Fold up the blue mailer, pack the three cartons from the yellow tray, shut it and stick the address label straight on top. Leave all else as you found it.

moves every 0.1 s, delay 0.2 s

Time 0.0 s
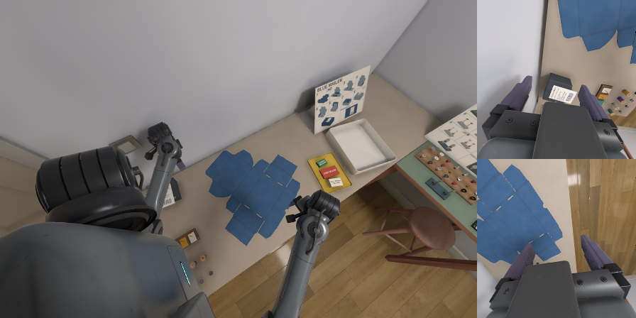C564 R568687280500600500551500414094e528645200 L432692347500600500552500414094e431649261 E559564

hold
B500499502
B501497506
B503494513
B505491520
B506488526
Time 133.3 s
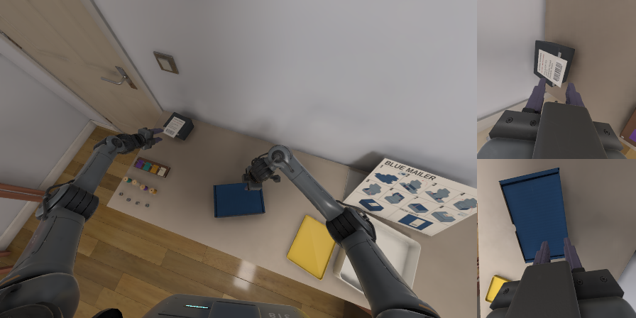C569 R515701300479598498490500599030e583633253 L401709371532571563467570437042e396617266 E505569

R499500496 B505497504
R499500495500501500500 L502499499500501500500 B506496505
R500500493 L503499498 B507496506
R500501491500501500500 L502501497500501500500 B508495507
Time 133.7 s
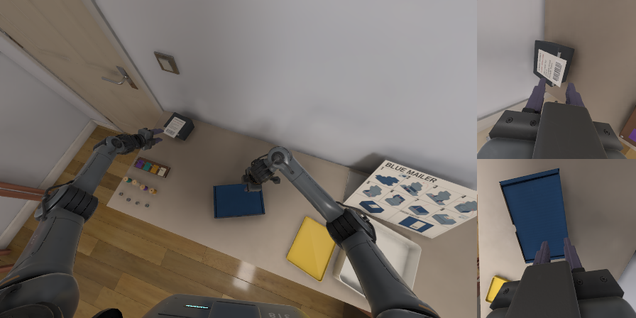C569 R515701299479598498491500600030e583634252 L401709370532571563467570437042e396617265 E505569

R498501491500502500500e505501497 L502500498500502500500 B509494508
R499500491500502500500 L503500497500502500500 B510493509
R499499490500502500500 L503499497500502500500 B510493509
R497500488500502500500 L502500496500502500500 B511493510
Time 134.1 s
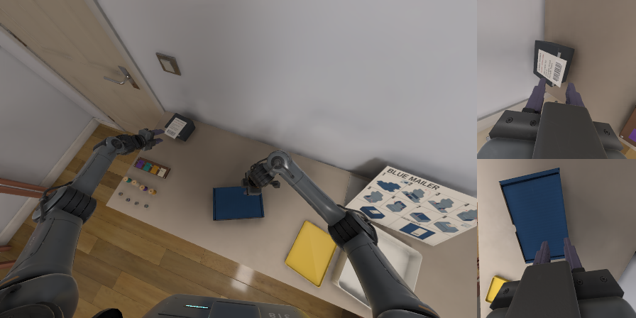C569 R514701295479598499493500600030e585635250 L402709369534571562465570438042e395617264 E505569

R497500487500502500500 L504500496500502499500 B512492511
R498500487500502500500e504501496 L504500495500502499500 B513491511
R498500487500502500500 L504500495500503500500 B513491512
R497500487500502500500 L504500496 B514491512
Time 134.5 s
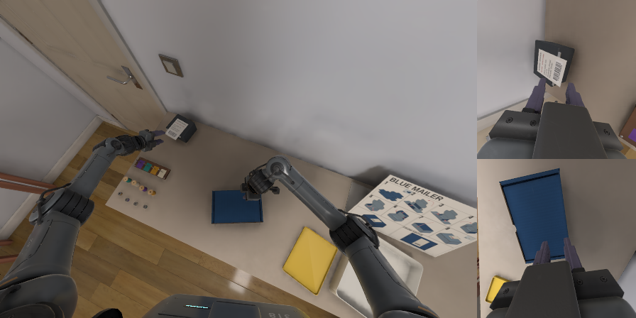C569 R513701290479598500496500600030e586636247 L403709367536571561464571439042e393618263 E505569

R496500486500502500500 L503500496500502500500 B514491512
R497500487500503500500 L504500495500503500500 B514491512
R497500486 L504500495500503500500 B513492512
R496500487500502500500 L503500495500502500500 B513492512
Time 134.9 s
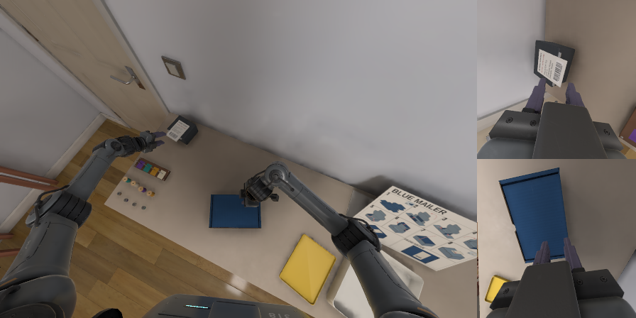C569 R512701284479598500500499600030e587637244 L405709365538571560462571440042e392618261 E505569

R496500487500502500500e502501497 L502500495500502500500 B513492511
R497500488499502500500 L503500496500502500500 B512492511
R498500490500502500500 L504500497500502500500 B512492510
R497501489500502500500 L502501495500502500500 B511492510
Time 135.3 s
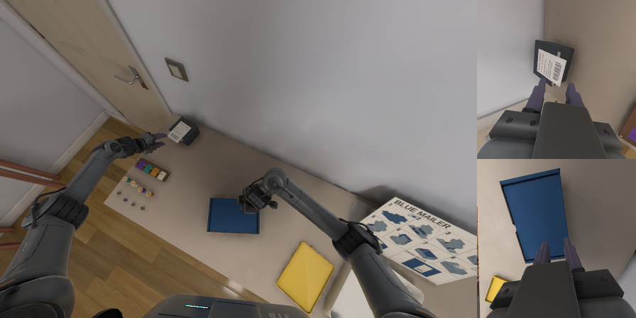C569 R510701278479598501503500600030e588638242 L407709363540571558459571442042e391618260 E505569

R498500490500502500500 L502500496500502500500 B510493509
R497500491500502500500 L502500497500502500500 B509494508
R497500492 L501500497 B508495507
R498500494500501500500 L501500498500501500500 B507496506
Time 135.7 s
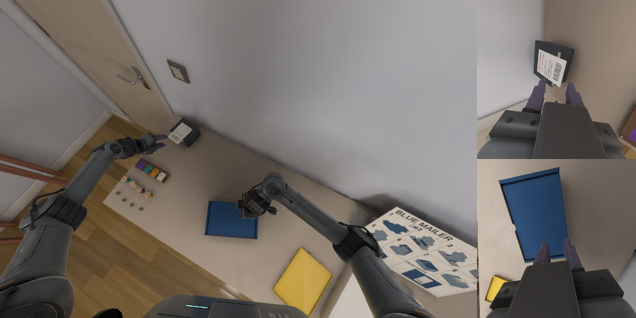C569 R509701273479598502506500600030e589639240 L408709361542571557458571443042e390618259 E505569

R498500494 L501500498 B505497505
R498500496 L502500499500501500500 B504497504
R499500497 B503498502
L501500499
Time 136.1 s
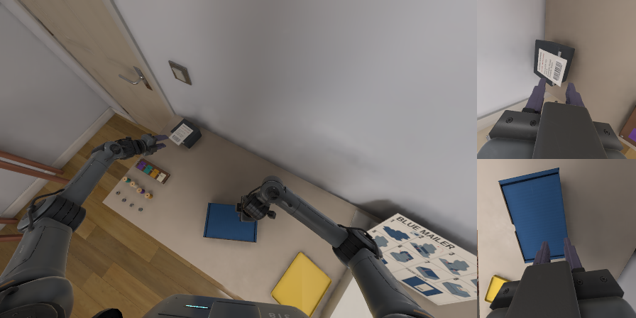C569 R508701271479598502508500600030e589640239 L408709361542571556457571444042e389617259 E505569

R500500499
hold
R500500500500501500500
R500500501
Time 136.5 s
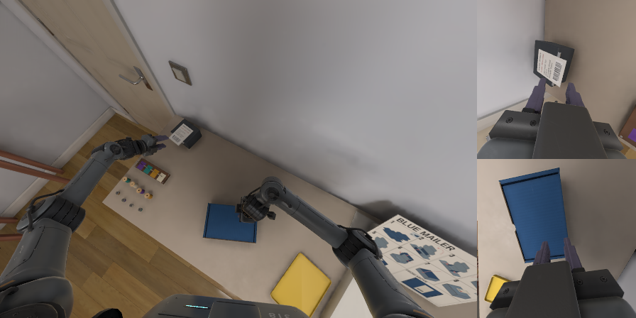C569 R508701270479598502508500600030e589640239 L408709360543571556457570444042e389617258 E505569

hold
hold
L501501501
Re503497505 L502501502
L502501501500501499500
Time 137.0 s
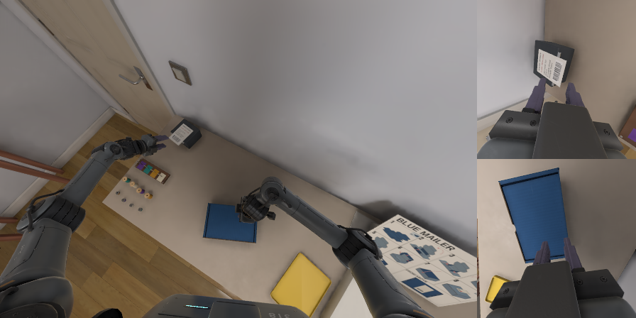C569 R508701270479598502509500600030e589640239 L409709360543571556457570444042e389617258 E505569

hold
L499500499500500500500
L499500500
hold
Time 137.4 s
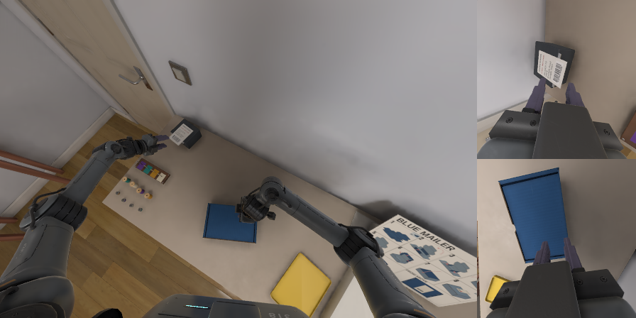C569 R508701270479598502508500600030e589639240 L409709360544571556457571444042e390618259 E505569

hold
R500499500
Re503499509 L500499500e495503497
Re507498519 Le491506494
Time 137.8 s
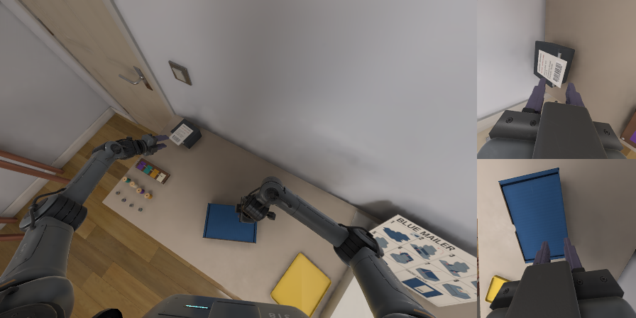C569 R508701270479598502508500600030e589639240 L409709360544571556457571444042e390618259 E505569

Re508497525 Le489509493
Re508496526 Le490510493
Re506497523 L500500500e490510494
R500500500e504498519 Le492508495
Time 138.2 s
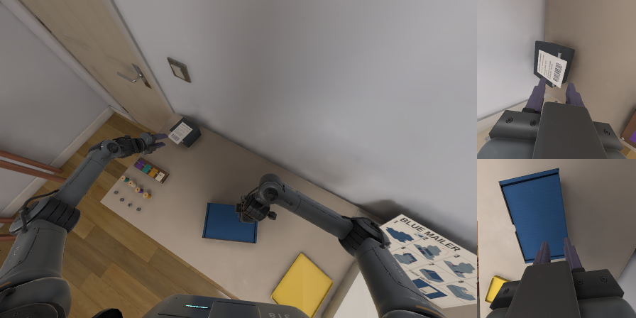C569 R508696270479598502509499600030e592634247 L409704360543571556457571444042e387615257 E505569

Re503499513 Le495506497
L500500500
hold
hold
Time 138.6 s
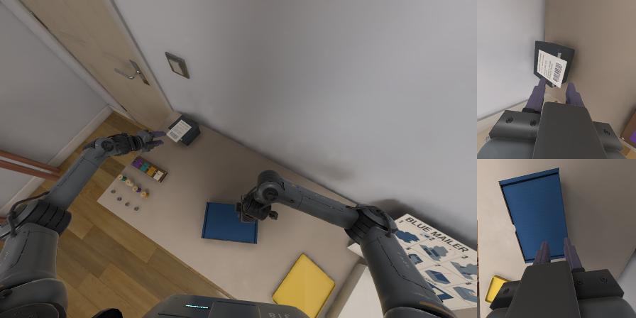C569 R508691270479598502509499600030e594628255 L409699361543571556457571444042e384614255 E505569

hold
hold
L503511504
L505521509
L507525511
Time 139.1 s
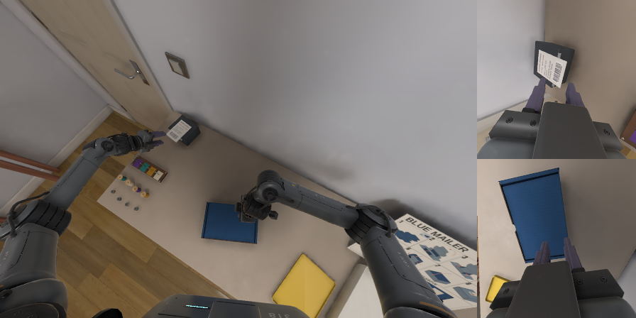C569 R508691270479598502508500600030e594628255 L409700361543571556457571444042e384614255 E505569

L506522511
L507517510
L509511511
L509507512
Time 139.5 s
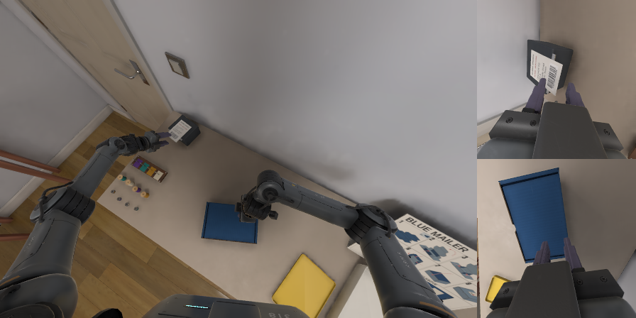C569 R508691270479598502508500600030e594628255 L412710365544570556457571444042e394617264 E505569

L508504511
L506498508
L503493504
L500491502
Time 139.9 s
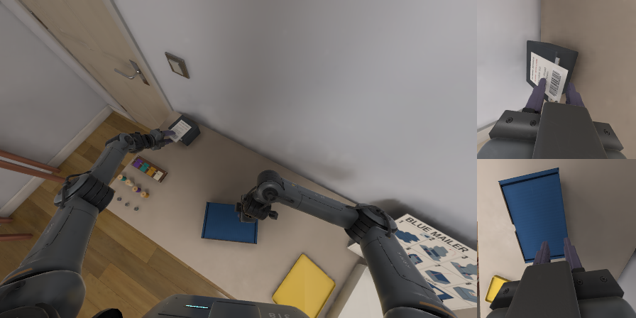C569 R508691270479598502508500600030e594628255 L416712370544570556457571444042e405617273 E505569

L501492501
L502495501500501500500
hold
L501499501500500500500
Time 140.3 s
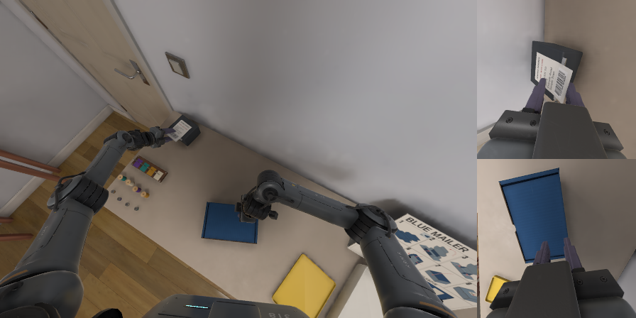C569 R508691270479598502508500600030e594628255 L416709371543571556456571444042e402616271 E505569

L501499501500500500460
L501500500500500500460
L501500500500500500460
hold
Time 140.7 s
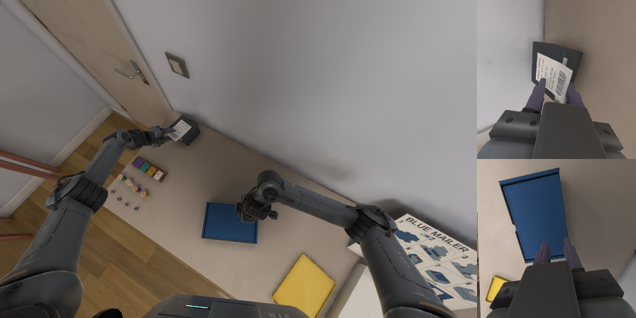C569 R508691270479598502508500600030e594628255 L416709371543571555456570444042e402616271 E505569

L502499502501500499467
hold
hold
hold
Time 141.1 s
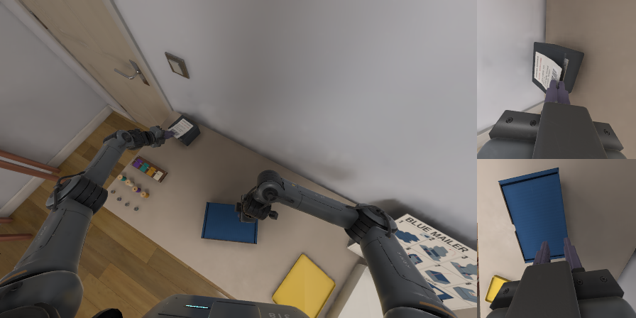C569 R508691270479598502508500600030e594628255 L416708371544571556456571445000e402616271 E505569

hold
hold
hold
L497494496502500499500
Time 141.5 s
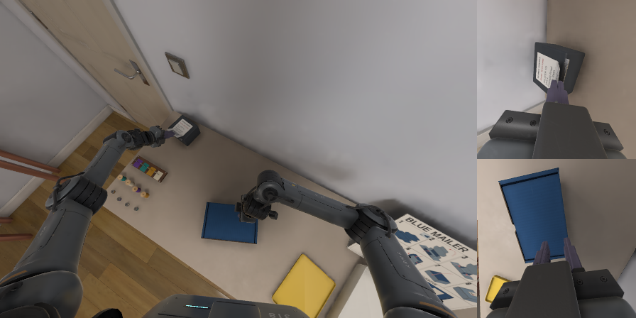C569 R508691270479598502508500600030e594628255 L417708371544570556457572445000e401616271 E505569

L494484493505500496500
L491476490508500493500
L489472487510500492500
L491470487513500490500
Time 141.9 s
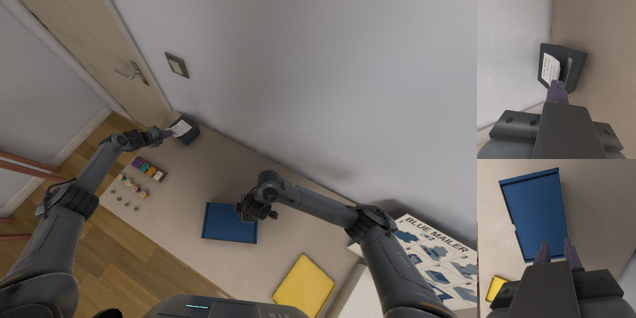C569 R508691270479598502508500600030e594628255 L415703370547565560460576449000e396617266 E505569

L492471486514499489500
L497477479512498491500
L504484470509497493500
L513492461506495496500
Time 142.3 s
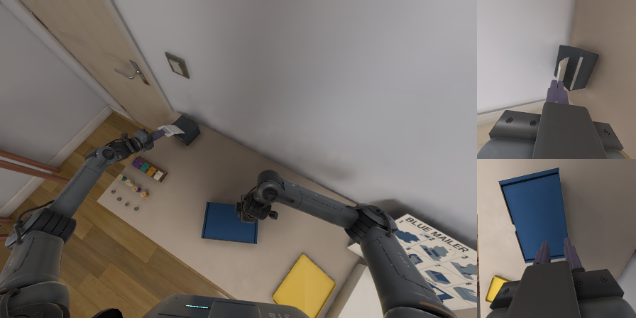C569 R508691270479598502508500600030e594628255 L411691363554545571472589464000e385619251 E505569

L519499454504494497500
L522502451504493498500e493506447
L522502451504492499500e497505450
L522502451503493498500e500503454
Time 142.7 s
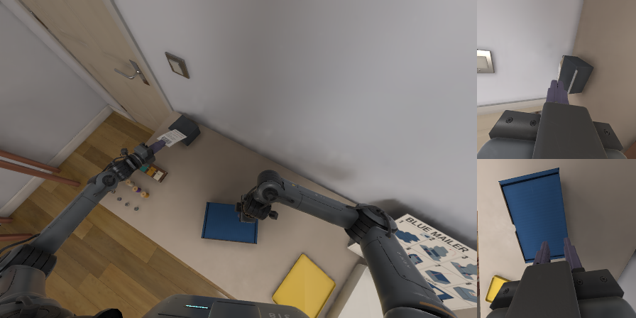C569 R508691270479598502508500600030e594628255 L418688345551537578479593470000e377620229 E505569

R500500500 L522502451503493498500e503502457
L522503451503493499500
L523503451503493499500
L522502452503493499500
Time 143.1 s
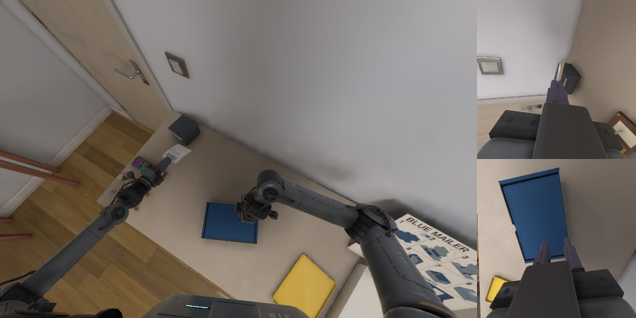C569 R508691270479598502508500600030e594628255 L427688324542532585484595472000e377621209 E505569

L522503452503492499500
L522503451503493498500
L522502451503493498500
L521502452503493499500
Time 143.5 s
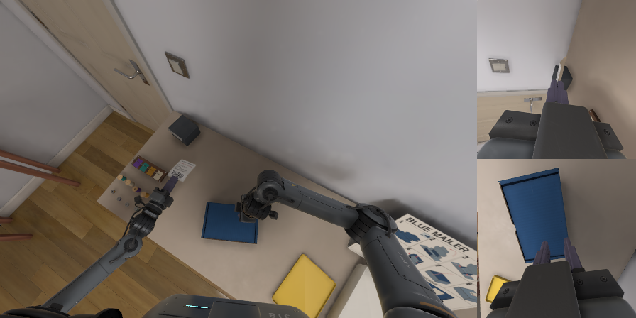C569 R508691270479598502508500600030e594628255 L437689302533528590488596474000e382622191 E505569

L523502452503493499500
L523502452503493499500
L522502452503493499500
L521502452503493499500
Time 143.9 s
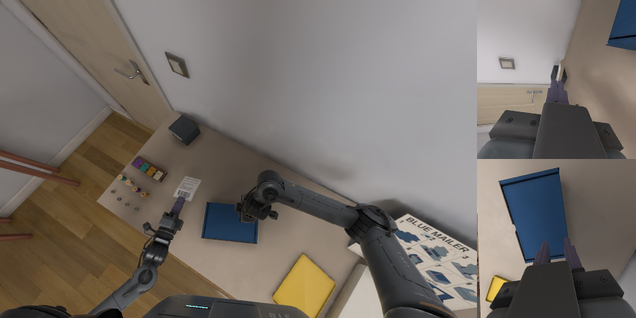C569 R508691270479598502508500600030e594628255 L447690281523524594493597477000e391622175 E505569

L522502453503493499500
L525503456503493499500
L529504462502494499500
L537506473501497499500
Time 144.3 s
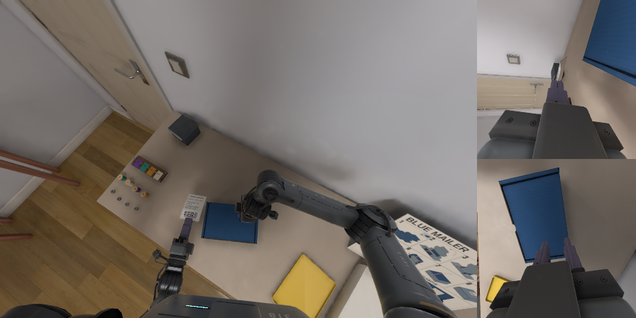C569 R508691270479598502508500600030e594628255 L456691260513519597496598481000e404621161 E505569

L544509485501498499500
L549510493
L553510495
L552511495
